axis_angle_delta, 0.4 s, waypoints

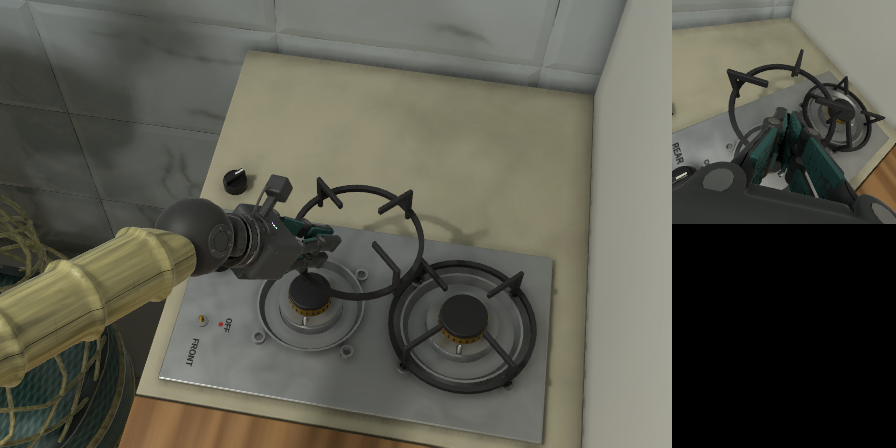R 744 -10 145, 46 53 -72, 75 -66 0, 5. Camera 923 -630 1156, -14 54 -83, 97 24 0

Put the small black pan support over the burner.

position: -4.8 -5.8 -4.0; rotation: -0.38 0.42 0.83 0.6; gripper: 0.0
